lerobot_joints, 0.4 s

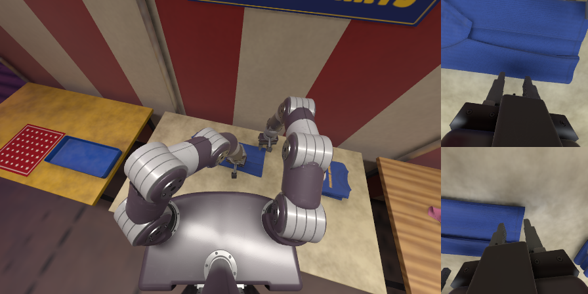R joints 9 60 28 69 0 23 -10, 491 -260 66, 0 0 -100, 2 -100 0, 38. L joints -44 35 73 47 -28 15 50, 385 -84 78, 23 -5 -97, -34 -94 -3, 39. Torso joints 855. Base. Head 0 60. Camera 9 -2 914, 50 0 -87, 0 -100 0
{"right_j1.pos": 9.3, "right_j2.pos": 60.3, "right_j3.pos": 28.0, "right_j4.pos": 68.8, "right_j5.pos": 0.2, "right_j6.pos": 22.6, "right_j7.pos": -10.4, "right_grip.pos": 41, "left_j1.pos": -43.8, "left_j2.pos": 35.1, "left_j3.pos": 72.7, "left_j4.pos": 47.1, "left_j5.pos": -28.1, "left_j6.pos": 15.2, "left_j7.pos": 50.1, "left_grip.pos": 42, "t1.pos": 855.1, "forward.pos": 0.0, "left.pos": 0.0, "turn_left.pos": 0.0, "pan.pos": 0.1, "tilt.pos": 60.1}

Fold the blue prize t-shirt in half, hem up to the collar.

{"right_j1.pos": 9.5, "right_j2.pos": 62.3, "right_j3.pos": 27.0, "right_j4.pos": 66.8, "right_j5.pos": 0.3, "right_j6.pos": 23.7, "right_j7.pos": 0.9, "right_grip.pos": 41, "left_j1.pos": -50.3, "left_j2.pos": 41.9, "left_j3.pos": 68.4, "left_j4.pos": 40.9, "left_j5.pos": -25.4, "left_j6.pos": 19.6, "left_j7.pos": 56.5, "left_grip.pos": 42, "t1.pos": 855.1, "forward.pos": 0.0, "left.pos": 0.0, "turn_left.pos": 0.0, "pan.pos": 0.1, "tilt.pos": 60.1}
